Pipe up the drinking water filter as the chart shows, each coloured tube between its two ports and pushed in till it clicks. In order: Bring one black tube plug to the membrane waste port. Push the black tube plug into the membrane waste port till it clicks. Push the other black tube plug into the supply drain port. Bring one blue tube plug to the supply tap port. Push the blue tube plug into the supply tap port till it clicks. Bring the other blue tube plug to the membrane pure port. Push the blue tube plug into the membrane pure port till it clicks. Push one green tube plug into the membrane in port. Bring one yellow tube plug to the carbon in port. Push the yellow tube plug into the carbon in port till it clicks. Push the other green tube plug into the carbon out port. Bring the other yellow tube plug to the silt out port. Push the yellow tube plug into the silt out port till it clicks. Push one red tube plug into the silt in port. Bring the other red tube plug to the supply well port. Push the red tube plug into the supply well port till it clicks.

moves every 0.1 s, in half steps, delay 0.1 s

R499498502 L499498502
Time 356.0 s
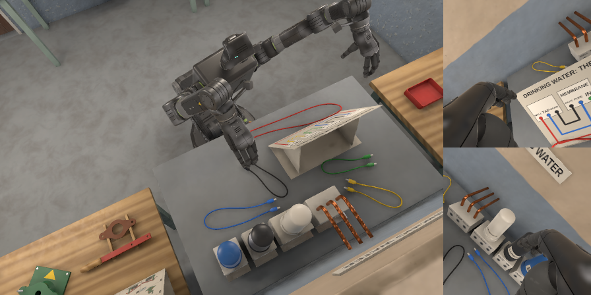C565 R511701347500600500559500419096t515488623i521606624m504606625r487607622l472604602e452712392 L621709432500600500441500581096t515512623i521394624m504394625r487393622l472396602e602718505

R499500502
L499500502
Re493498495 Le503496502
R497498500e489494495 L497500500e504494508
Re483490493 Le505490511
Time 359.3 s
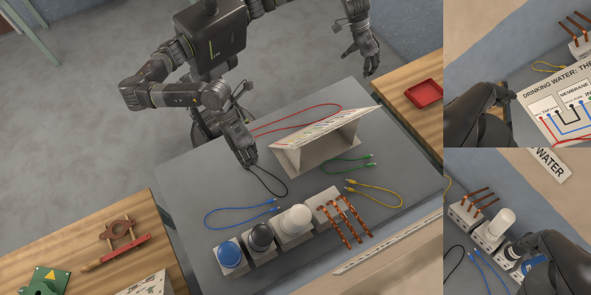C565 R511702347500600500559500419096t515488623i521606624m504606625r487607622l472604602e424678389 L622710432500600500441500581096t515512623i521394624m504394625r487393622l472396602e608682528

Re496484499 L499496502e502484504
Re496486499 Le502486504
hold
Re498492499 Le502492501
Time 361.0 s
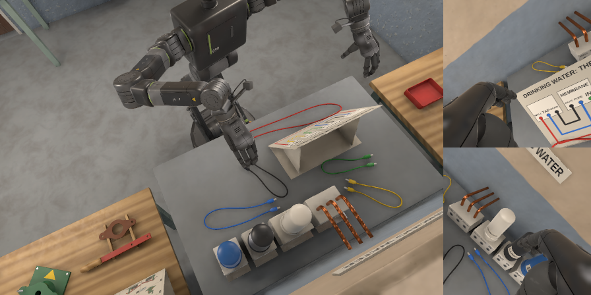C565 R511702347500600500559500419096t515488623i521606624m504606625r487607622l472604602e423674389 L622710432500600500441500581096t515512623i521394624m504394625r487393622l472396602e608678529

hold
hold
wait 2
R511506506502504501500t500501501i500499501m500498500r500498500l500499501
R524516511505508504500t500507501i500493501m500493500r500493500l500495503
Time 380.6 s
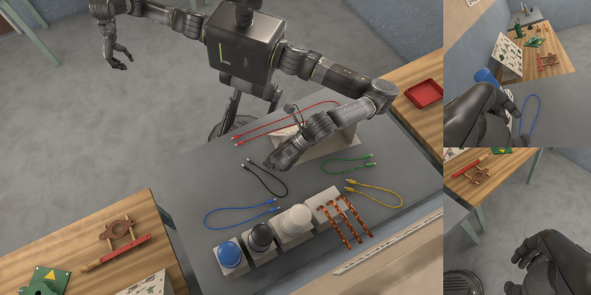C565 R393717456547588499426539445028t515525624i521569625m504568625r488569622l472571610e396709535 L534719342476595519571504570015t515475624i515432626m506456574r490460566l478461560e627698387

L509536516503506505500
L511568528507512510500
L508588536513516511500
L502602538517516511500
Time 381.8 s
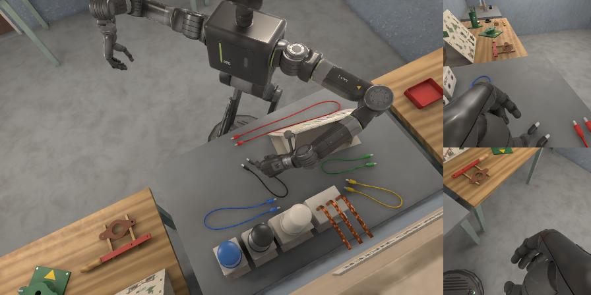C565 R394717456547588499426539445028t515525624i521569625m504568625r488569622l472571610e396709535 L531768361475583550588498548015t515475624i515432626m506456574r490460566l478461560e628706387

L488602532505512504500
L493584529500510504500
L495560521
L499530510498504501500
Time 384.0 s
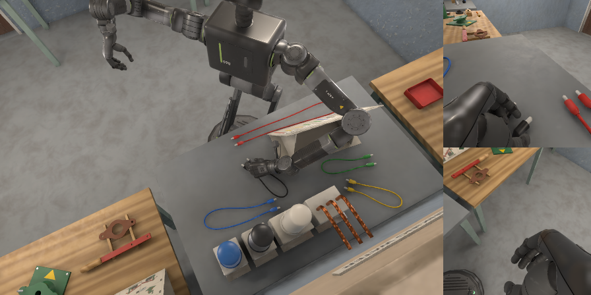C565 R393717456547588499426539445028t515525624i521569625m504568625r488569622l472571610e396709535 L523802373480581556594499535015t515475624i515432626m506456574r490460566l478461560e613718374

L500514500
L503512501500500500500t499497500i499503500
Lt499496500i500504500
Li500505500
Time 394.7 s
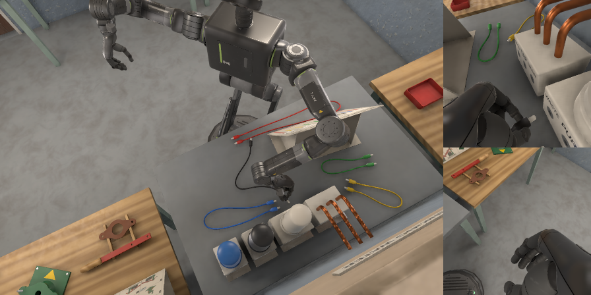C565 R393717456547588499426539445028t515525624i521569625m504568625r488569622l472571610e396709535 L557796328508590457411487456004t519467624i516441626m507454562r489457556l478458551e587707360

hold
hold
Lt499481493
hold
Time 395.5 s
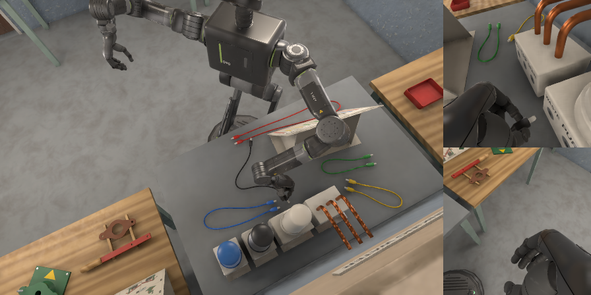C565 R393717456547588499426539445028t515525624i521569625m504568625r488569622l472571610e396709535 L557796328508590457411487456004t518467624i516441626m507454562r489457556l478458551e588707360

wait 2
L500500500500502500500
L500498500497510499500
L503498501497520499500
L504496500495524498500
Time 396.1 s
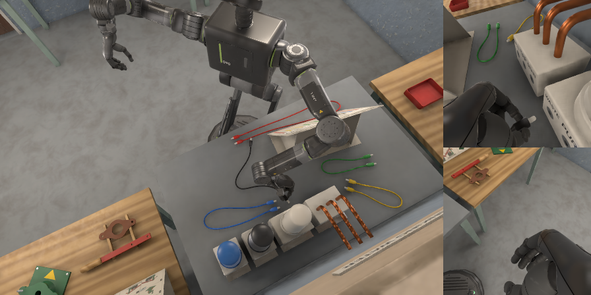C565 R393717456547588499426539445028t515525624i521569625m504568625r488569622l472571610e396709535 L557796328507590457410487458004t518467624i516441626m507454562r489457556l478458551e588707360

L504498500495524498500
L503498501496516497500
hold
L502498499500502500500
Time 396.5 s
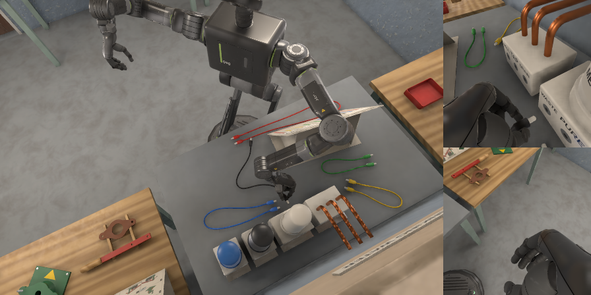C565 R393717456547588499426539445028t515525624i521569625m504568625r488569622l472571610e396709535 L557796328501588453405487472004t518467624i516441626m507454562r489457556l478458551e590706361

hold
Lt499482493i503521491
L500500500
hold
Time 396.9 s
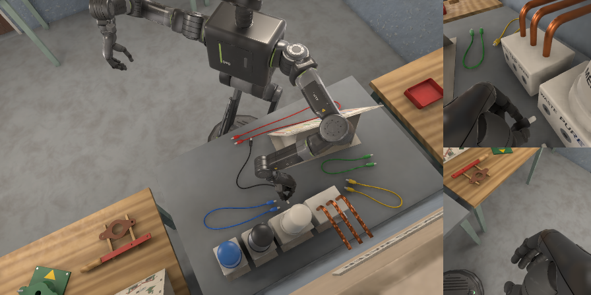C565 R393717456547588499426539445028t515525624i521569625m504568625r488569622l472571610e396709535 L557796328501588453405487473004t518467624i516441626m507454562r489457556l478458551e590706361

hold
hold
hold
hold
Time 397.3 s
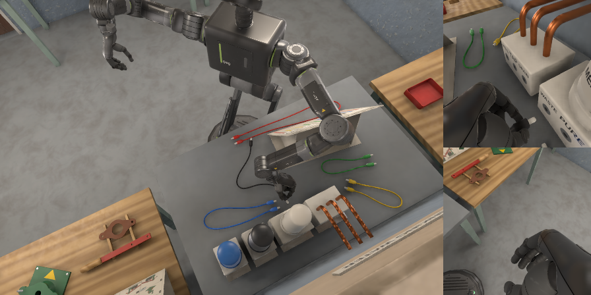C565 R393717456547588499426539445028t515525624i521569625m504568625r488569622l472571610e396709535 L557796328501588453405487473005t517468624i516442625m507454562r489457556l478458551e590706361

hold
hold
hold
hold
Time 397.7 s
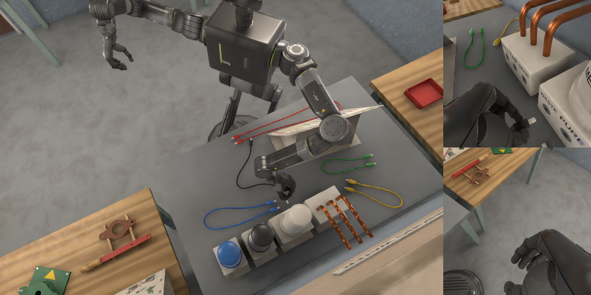C565 R393717456547588499426539445028t515525624i521569625m504568625r488569622l472571610e396709535 L557796328501588453405487473005t516468624i516442625m507454562r489457556l478458551e590706361

hold
hold
hold
hold
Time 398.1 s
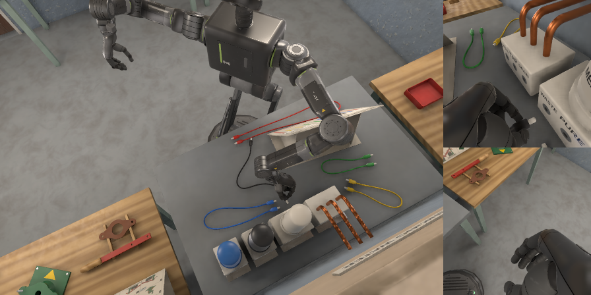C565 R393717456547588499426539445028t515525624i521569625m504568625r488569622l472571610e396709535 L557796328501588453405487473005t516468624i516442625m507454562r489457556l478458551e590706361

hold
hold
hold
hold
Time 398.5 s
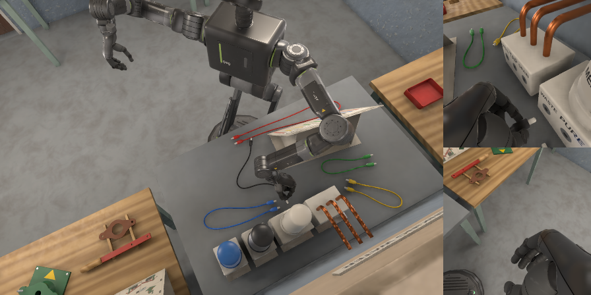C565 R393717456547588499426539445028t515525624i521569625m504568625r488569622l472571610e396709535 L557796328501588453405487473005t516468624i516442625m507454562r489457556l478458551e590706361

L503502494499492498500
L507502487497484499500
L508502485497486499500
L508500485
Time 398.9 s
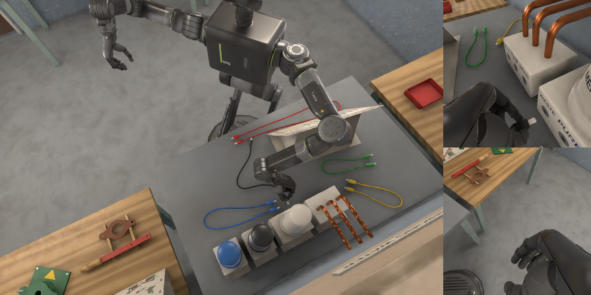C565 R393717456547588499426539445028t515525624i521569625m504568625r488569622l472571610e396709535 L558796326505588452406487467005t516468624i516442625m507454562r489457556l478458551e589707360

L509500486
L507500487t502480493i503519492
L508498489
L508498489
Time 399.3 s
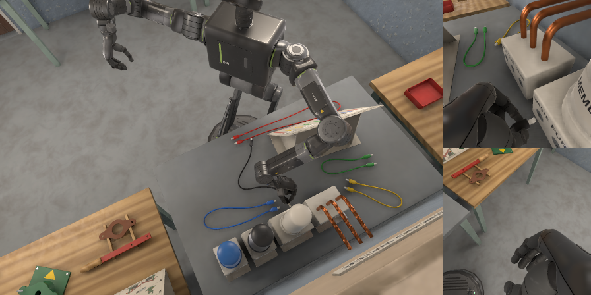C565 R393717456547588499426539445028t515525624i521569625m504568625r488569622l472571610e396709535 L559796324505588452407487466004t516468624i516442625m507454562r489457556l478458551e589707360

hold
L503500496
hold
hold
hold
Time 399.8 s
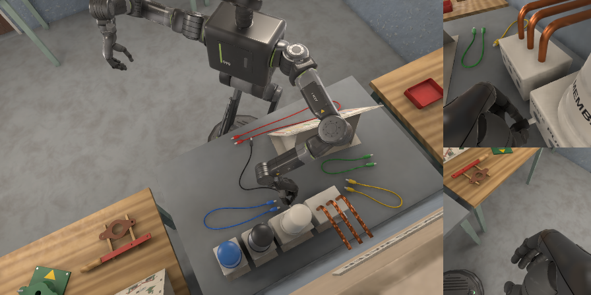C565 R393717456547588499426539445028t515525624i521569625m504568625r488569622l472571610e396709535 L560796323505588452407487466004t516468624i516442625m507454562r489457556l478458551e589707360

hold
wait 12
L503498494
L504498486
L506498481
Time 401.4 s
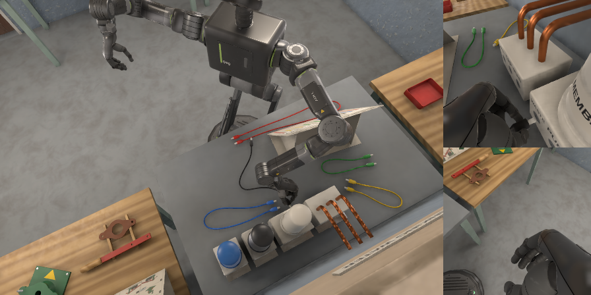C565 R393717456547588499426539445028t515525624i521569625m504568625r488569622l472571610e396709535 L560796322505588452407487466004t516468624i516442625m507454562r489457556l478458551e589707360

L504498482
L506498481t505476491i505524490
L506500477t507473489i506528487
L507500476t509469486i507532484
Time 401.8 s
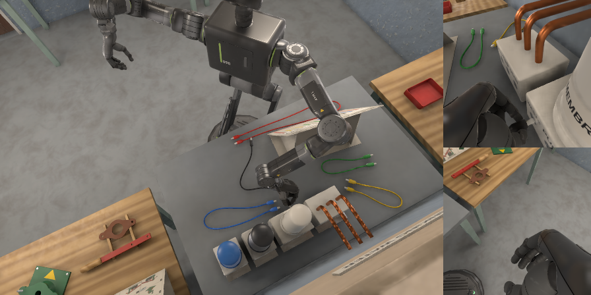C565 R393717457547588499426539445028t515525624i521569625m504568625r488569622l472571610e396709535 L560796321505588453407487466004t513467624i516441626m507454562r489457556l478458551e589707360

L506500474t510466483i508536480
L506498474t508463481i509539476e495494498
L504498473t509462479i509541474e492492498
L501496472t510463480
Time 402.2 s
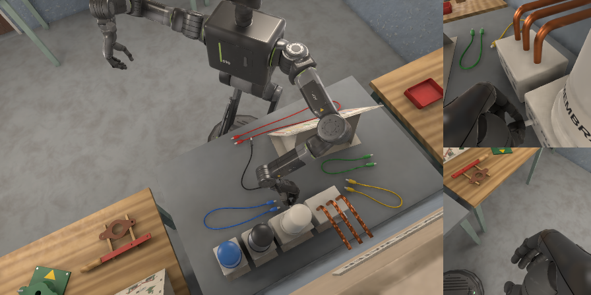C565 R393717457547588499426539444028t515525624i521569625m504568625r488569622l472571610e396709535 L561796320505588453407488466002t510464622i516440626m507454562r489457556l478458551e589707360

L497498474
L495500478t514471484
L494502485t516475487i510548472
L496502497
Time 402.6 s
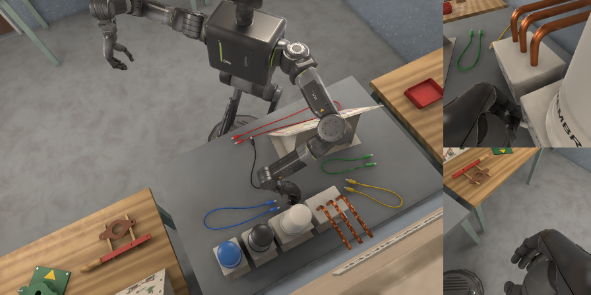C565 R394717456547588499427539444028t515525624i521569625m504568625r488569622l472571610e396709535 L562796318506588453407488465000t501453617i517436626m507454562r489457556l478458551e588707360

L500500509t521476488i507539476
L502498517t519484493i502510494
L503498514t509489495i498496507
Lt509488495i499498504
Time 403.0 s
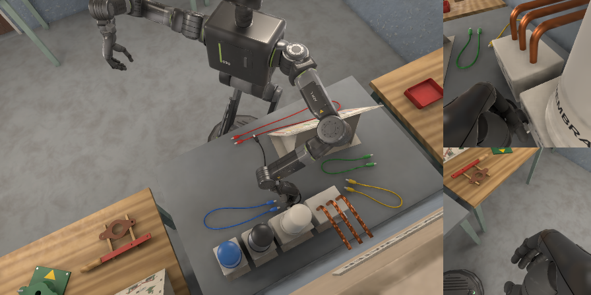C565 R393717456548588499426539445028t515525624i521569625m504568625r488569622l472571610e396709535 L561796319505588452407487466000t510441612i523477606m507453562r489457556l478458551e589707360

L500500504i500502499m500502500
Li501504496
Lt504524511i495473516m500504508r501502507l501502506
Lt504521511i495474516m500504511r501503510l501502509
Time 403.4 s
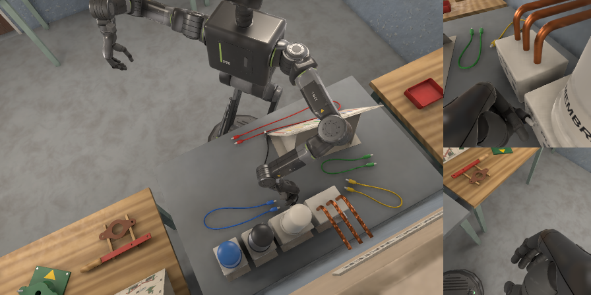C565 R393717456547588499426539445028t515525624i521569625m504568625r488569622l472571610e396709535 L561796320505588452407487466000t511440614i522475610m506453563r489457556l478458551e589707360

Lt504521508i496476512r500502508
Lt505508503i499490504m500500502r500500502l500500501
Lt505508503m500500497r500499498l500500498
Li500491504r500500497
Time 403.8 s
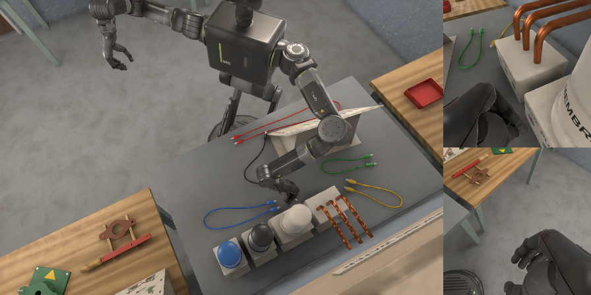C565 R393717456547588499426539445028t515525624i521569625m504568625r488569622l472571610e396709535 L561796320505588452407487466000t509450619i519462621m506457573r490460565l479461559e589707360

Lt505507503m500500497r500500497l500499498
Lt505505503r500499498l500499498
Lt504505502
Li500491503
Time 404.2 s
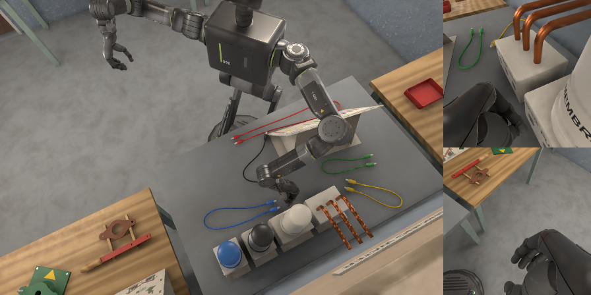C565 R393717456547588499426539445028t515525624i521569625m504568625r488569622l472571610e396709535 L561796320505588452407487466000t509452620i519461621m506457569r490459561l478460556e589707360

Lt504506502i501491503l501500500
Lt504505502i501493503m500500501r500500501
Lm500499500
Li501493503r499500500
Lt503504501m500500499
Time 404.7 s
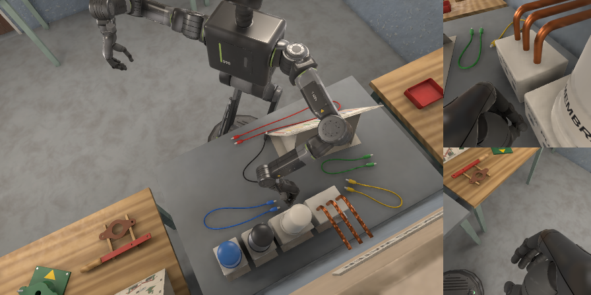C565 R393717456547588499426539445028t515525624i521569625m504568625r488569622l472571610e396709535 L561796320505588452407487466000t509453621i520458623m506456569r490459562l479460555e589707360

Lr500500499
Li501495502r500500499
Li502495502
L499488503500496500500t502506502i502493502m500500501r500500501
L496470509499492498500t502513503i501486505m500500503r500500502l500500502
L493452520498480496500t501519503i499478504m500500505l501502503
L489442531498470492500t501517502i499480503m500500505r500500502
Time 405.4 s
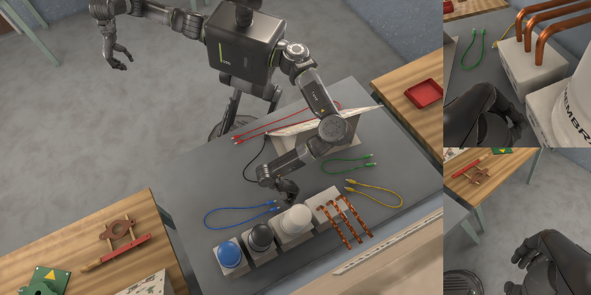C565 R393717456547588499426539445028t515525624i521569625m504568625r488569622l472571610e396709535 L560794321507588452408487464000t510459622i522453625m506456570r490459562l479460556e589706360

L490452537497462490500t501510500i498484500r500500502l500501502
L492472540499460489500t502504500i498489499r500500502
L496492539499460489500i498494498
L496502539501460488500t502500501i499498499r500501501l500500501
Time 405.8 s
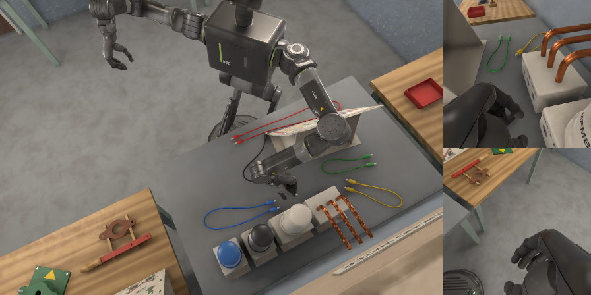C565 R393717456547588499426539445028t515525624i521569625m504568625r488569622l472571610e396709535 L559785328522586454417491444015t512475623i519433627m506456574r490459565l479461559e586704360

L495512537501460490500i498501499r500501501
L495518537503460489500i498501499
L496522531502466492500t501500500e472520495
L496522522503474494500t501500500i499500500
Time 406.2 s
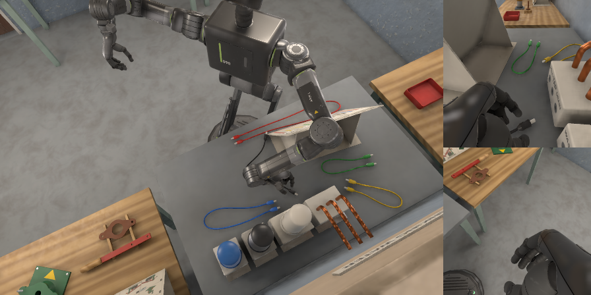C565 R393717456547588499426539445028t515525624i521569625m504568625r488569622l472571610e396709535 L559787335540584463435497424016t513475624i517431626m506456574r490460566l479461560e581708358

L499516512503484496500i499500500
Lt501500500
hold
hold
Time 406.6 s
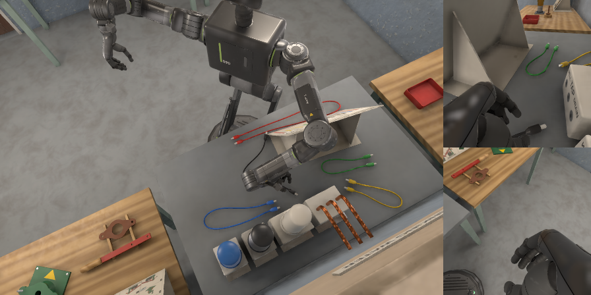C565 R393717456547588499426539445028t515525624i521569625m504568625r488569622l472571610e396709535 L559790339547583470445501417016t514475624i516431626m506456574r490460566l479461560e578710358

hold
L514520497498502501500
L527540495498504501500
L536554494500506500500
L535552493500506500500
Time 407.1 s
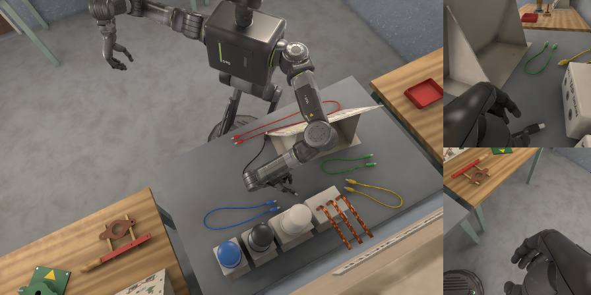C565 R393717456547588499426539445028t515525624i521569625m504568625r488569622l472571610e396709535 L561794338546583468444500417016t515475624i516431626m506456574r490460566l479461560e578712358

L527546495500504500500
L517536493
L505526497
L502518499
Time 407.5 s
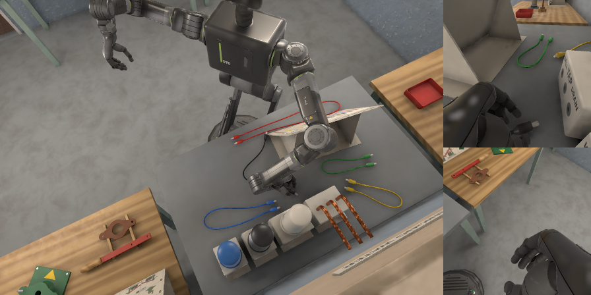C565 R393717456547588499426539445028t515525624i521569625m504568625r488569622l472571610e396709535 L566803337546583467442500419016t515475624i516431626m506456574r490460566l479461560e579717359

hold
Li499500500
L502506499t499496501i499505500
hold
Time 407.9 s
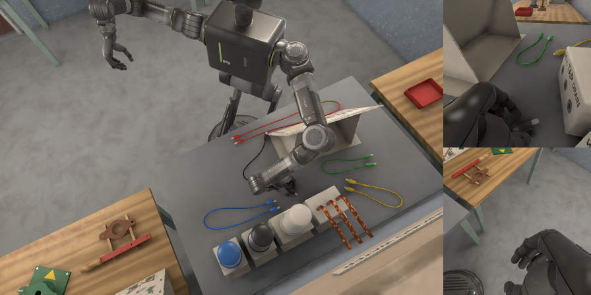C565 R393717456547588499426539445028t515525624i521569625m504568625r488569622l472571610e396709535 L566804337546582467442500419016t516475624i516432626m506456574r490460566l479461560e578718359

Lt499495500i499506500
Lt499493499i500508499
Lt498493499i500508499
Lt499495500i500509499
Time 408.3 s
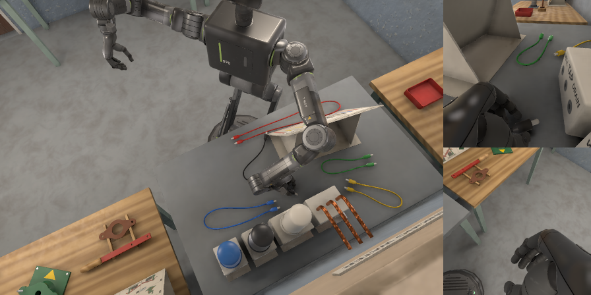C565 R393717457547588499426539445028t515525624i521569625m504568625r488569622l472571610e396709535 L566804337546582467442500419010t516471625i516435626m506456574r490460566l479461560e578718359

Lt499496500
Lt500493498i501510497m500500499
Lt501477491i504525489m500500497r500499498l501499498
Lt504463481i508538478r500500497
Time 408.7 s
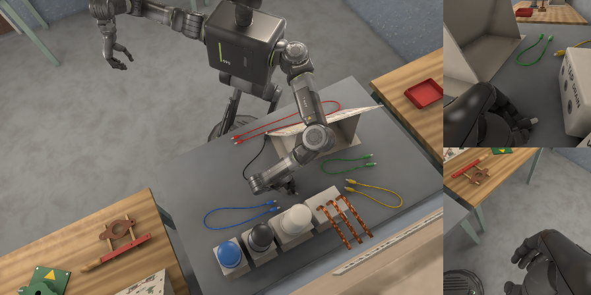C565 R393717457547588499426539445028t515525624i521569625m504568625r488569622l472571610e396709535 L566804337546582467442500419005t516468625i516439626m506456574r490460566l479461560e578718359

Lt504459477i507540474m500500497r500500497l501500497
Li506541474m500500497r500500497l501500497
Lm500500497r500500497
Lm500500497r500500497l500500498
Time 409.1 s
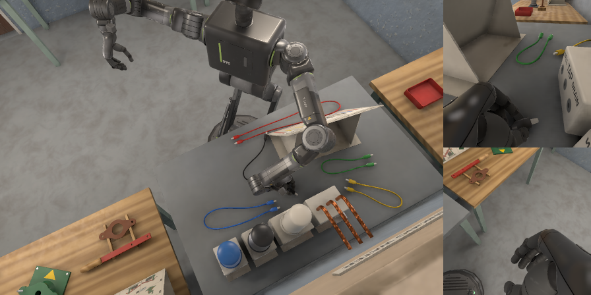C565 R393717456547588499426539445028t515525624i521569625m504568625r488569622l472571610e396709535 L566804337546582467442500419002t516465624i517441626m506456570r490460562l479461557e578718359

Lm500500497r500500497l500500498
L501502502
L501488502m500500497r500499497l500499498
L500466500e511474499
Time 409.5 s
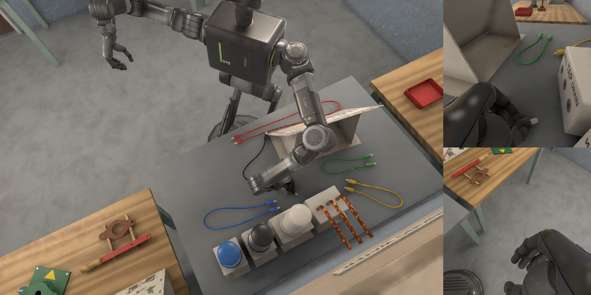C565 R393717456547588499426539445028t515525624i521569625m504568625r488569622l472571610e396709535 L566804337546582467442500419002t516465624i516441626m507456567r490460559l479461554e578718359

L487444493499502503500t505464481i509539477m500500497l500499498e507464496
L472436486499506503500t504471487i507534483m500500497r499499498l500499498e494464494
L447444477497510504500t503478492i505526489e473474492
L427456469497514504500t502482494i504522491m500499498l500499499e452480492
